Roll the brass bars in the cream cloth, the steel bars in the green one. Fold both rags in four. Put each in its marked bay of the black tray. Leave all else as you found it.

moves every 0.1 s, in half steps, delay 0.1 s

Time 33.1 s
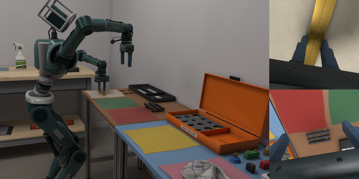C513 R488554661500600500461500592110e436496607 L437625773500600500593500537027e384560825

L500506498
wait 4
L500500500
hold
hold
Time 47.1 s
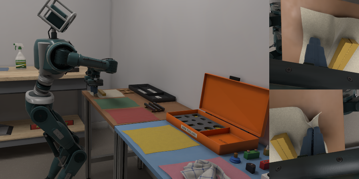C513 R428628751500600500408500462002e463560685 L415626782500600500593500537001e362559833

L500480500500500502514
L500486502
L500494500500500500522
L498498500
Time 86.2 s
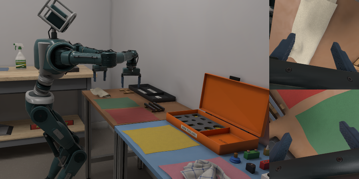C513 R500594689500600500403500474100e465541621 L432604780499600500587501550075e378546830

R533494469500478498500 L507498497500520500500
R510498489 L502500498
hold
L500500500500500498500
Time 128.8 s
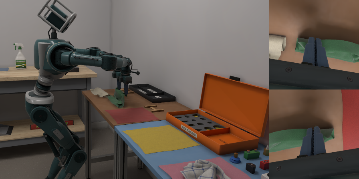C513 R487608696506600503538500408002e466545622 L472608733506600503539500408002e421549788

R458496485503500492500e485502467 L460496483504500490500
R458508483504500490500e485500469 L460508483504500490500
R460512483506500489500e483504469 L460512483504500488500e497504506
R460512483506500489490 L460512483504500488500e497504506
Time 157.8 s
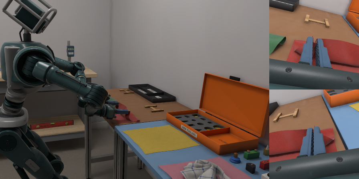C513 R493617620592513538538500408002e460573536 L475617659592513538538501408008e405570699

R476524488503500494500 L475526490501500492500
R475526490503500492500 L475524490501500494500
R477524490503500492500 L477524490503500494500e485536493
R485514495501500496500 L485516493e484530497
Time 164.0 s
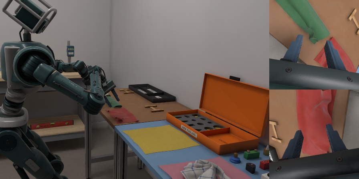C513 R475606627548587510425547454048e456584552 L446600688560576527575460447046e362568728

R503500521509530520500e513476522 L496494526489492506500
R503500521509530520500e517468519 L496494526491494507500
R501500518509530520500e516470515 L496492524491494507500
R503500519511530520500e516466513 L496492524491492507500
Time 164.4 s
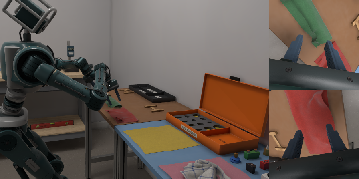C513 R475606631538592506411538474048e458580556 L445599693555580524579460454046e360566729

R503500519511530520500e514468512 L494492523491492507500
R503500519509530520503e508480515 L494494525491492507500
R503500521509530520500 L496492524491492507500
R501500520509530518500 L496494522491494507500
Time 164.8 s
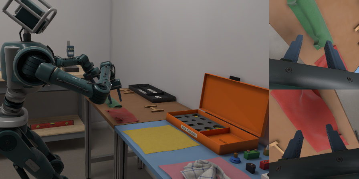C513 R476606636523597506403523501051e461574561 L444597699549585521584461463046e357563730

R501502518508534513500e501490516 L497494520493492505500
R499500516505532509500e504484515 L496494513493492503500
R501500508501520504500e500494510 L497496508
Re499500504
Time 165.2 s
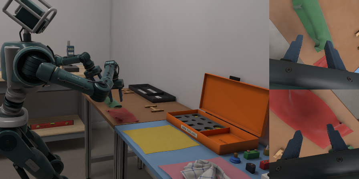C513 R476606640515599506404513525051e461572564 L443595703545587519587462469046e356562731

hold
hold
R499500508500516502500 L499498504498496502500
R497502516501532504500 L498496510495492503500
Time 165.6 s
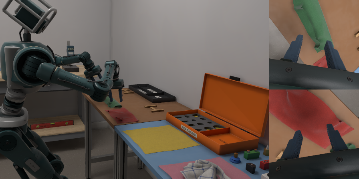C513 R476606641515599505406513531051e460572565 L443595703544588519588462471046e356562731

R497502518501538504500e496496522 L498496512495490503500
R499502516501538506500e501484516 L498496512495492503500
R499502516503536507500e501486518 L498496512493492503500
R497504518503538505500 L498496514493492503500
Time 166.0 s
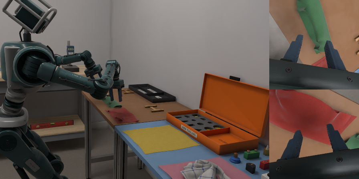C513 R476606644512599502418508557051e460570570 L442594706541589518590463478046e356561731

R497502518501538504500 L498496512495492503500
R499502516501536506500 L498494512495490503500
R499502516501536504500 L498494510494492501500
R497502518501538504500 L498496512496492501500
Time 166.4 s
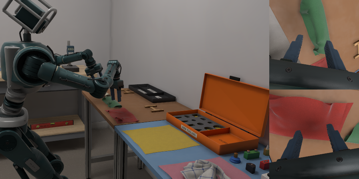C513 R475607648509600500438505578051e458571576 L442593709538591516592464486046e356561731

R497502518501536504500 L496496512495492503500
R499504516503536507500 L498496512493492503500
R499504516503538507500 L498496512493490503500
R497502516501538504500 L498494512495492503500
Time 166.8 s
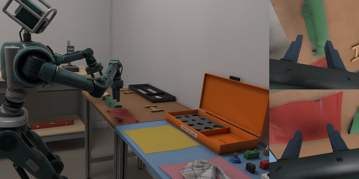C513 R475608651505600500459502591051e456571579 L441592711536592515593465493046e356560731

R497502518501536504500 L498494512495492503500
R499502516501536504500 L498496512495492503500
R497504516501538504500 L496498510495492503500
R498504514501538504500 L497498508496492501500
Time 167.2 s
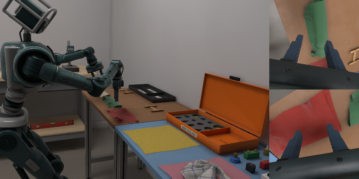C513 R474608655501600500491500600051e453572585 L441591714532594514595468501046e356560731

R496504513502536502500 L499498508496494501500
R498506512502536500500 L499498508498494502500
R498506512500538500500 L497500506498494502500
R496506512500538500500e494498509 L497500504498494502500
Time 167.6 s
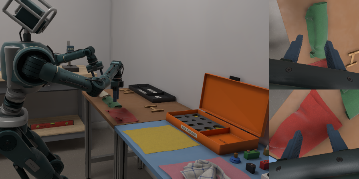C513 R474609658500600501516499599051e452573587 L440591715531594513595469506046e356559731

R494506511500536500500 L497500506497496504500
R496506510500536500500 L499500506497496504500
R496508512500538500500 L499500504498494502500
R496508512502538500500 L499500504498494502500
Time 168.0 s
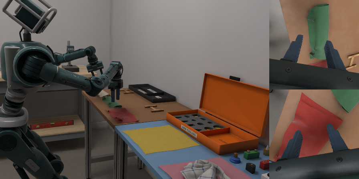C513 R473611660500600500544500590051e450573590 L440591716528595512595471510046e356559731

R496506512502538500500 L497500506498496502500
R496506512500538500500 L497500506498496502500
R496506512500536500500 L497500506498494502500
R496508512500536500500 L499500504498494502500
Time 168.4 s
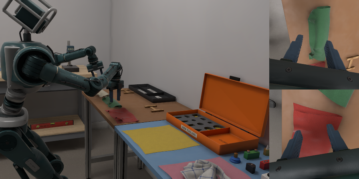C513 R472612663500600501571499571051e447574593 L439591718526596512595472515046e357559731

R496506510500538500500 L499500504498496502500
R496506510500538500500 L497500504496496501500
R496508512500538500500 L497500506496494501500
R496506510500534500500 L497500506498494502500
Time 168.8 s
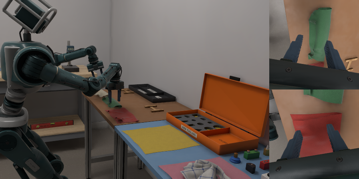C513 R471614666501600500588499547051e445574596 L439591719525596510595474520046e357559731

R497504506500520500500
hold
hold
hold
R502518498500500502500
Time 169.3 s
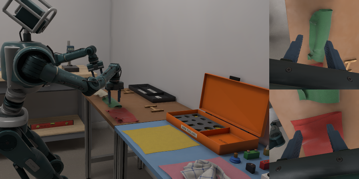C513 R470614666501600500592499538051e444574597 L439591719524597510594474521046e357559731

R504536499
R504540499
R502534500
R500530500
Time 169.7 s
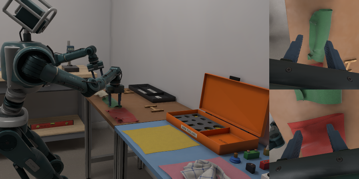C513 R471621666500600500592500538051e443577597 L439591719524597510594474521046e357559731

R500524500
R500514500
R500504500
hold
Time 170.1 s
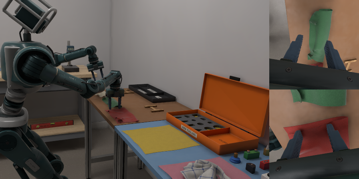C513 R471626666500600500592500538051e442578597 L439591719524597510594474521046e357559731

hold
R500502500
R500506500
R500508500
R500508500
R500510500
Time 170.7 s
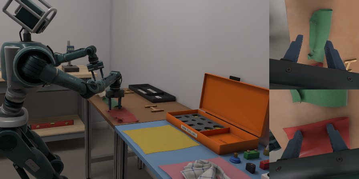C513 R471627666500600500592500538051e442578597 L439591719524597510594474521046e357559731

R500510500500500500497
R500512500500500500508
R500512500500500500490
hold
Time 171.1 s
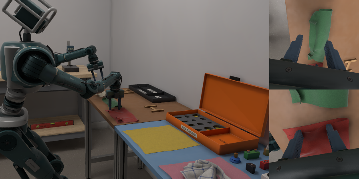C513 R471627666500600500592500539049e441578597 L439591719524597510594474521046e357559731

R500510500
R500510500500500500497
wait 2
R500508498
R500510498500500500497
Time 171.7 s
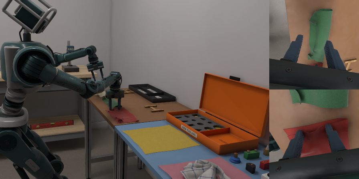C513 R471627666500600500592500539046e441578597 L439591719524597510594474521046e357559731

hold
hold
hold
R500510498500500500497
hold
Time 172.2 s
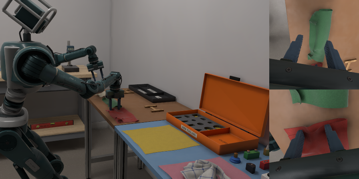C513 R471627666500600501592500539041e441578597 L439591719524597510594474521046e357559731

hold
hold
R500510498500502500497
hold
hold
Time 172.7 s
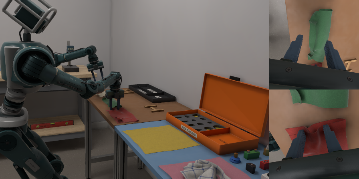C513 R471627666500600501592500539038e441579597 L439591719524597510594474521046e357559731

hold
R500512498498500500496
R500510498
hold
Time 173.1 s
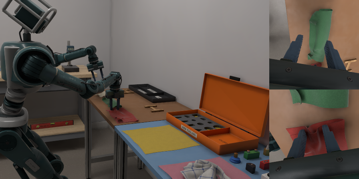C513 R471627666500600500592500539034e441578597 L439591719524597510594474521046e357559731

hold
R500510498500500502497
hold
hold
hold
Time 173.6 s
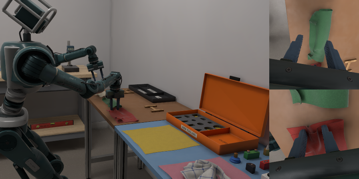C513 R471627666500600500592500539031e441578597 L439591719524597510594474521046e357559731

R500512498500502500497
hold
R500510498
hold
R500510498500500500497
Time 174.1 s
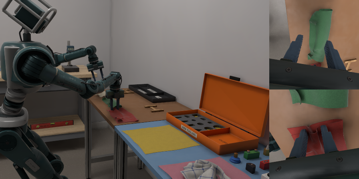C513 R471627666500600501592500539029e441578597 L439591719524597510594474521046e357559731

hold
hold
hold
R500512498498500502497
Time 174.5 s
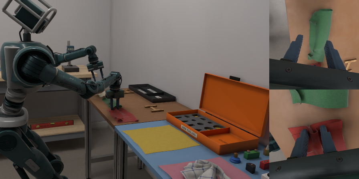C513 R471627666500600501592500539026e441578597 L439591719524597510594474521046e357559731

hold
R500510498500500500500
hold
R500510498500500500496
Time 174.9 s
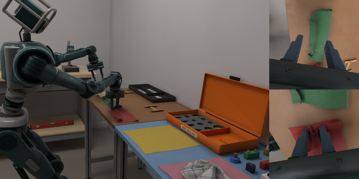C513 R471627666500600501592500539023e441578597 L439591719524597510594474521046e357559731

hold
hold
hold
R500512498498502502497
hold
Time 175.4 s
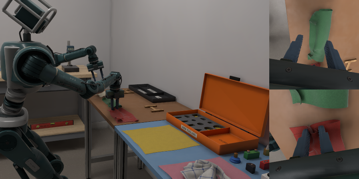C513 R471627666500600501592500539017e441578597 L439591719524597510594474521046e357559731

R500510498500500500500
hold
R500510498500500500497
hold
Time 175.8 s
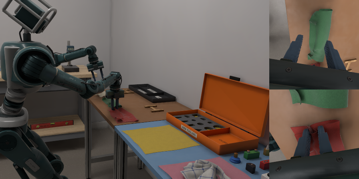C513 R471627666500600501592500539015e441578597 L439591719524597510594474521046e357559731

hold
hold
R500512498500502502496
hold
R500510498498500500500
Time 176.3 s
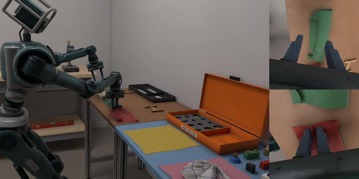C513 R471627666500600501592500539012e441578597 L439591719524597510594474521046e357559731

hold
R500510498500500500497
R500510498500500502505
hold
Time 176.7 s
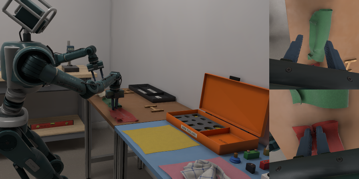C513 R471627666500600501592500539011e441578597 L439591719524597510594474521046e357559731

hold
R500510498500502500492
hold
R502510498500500500497
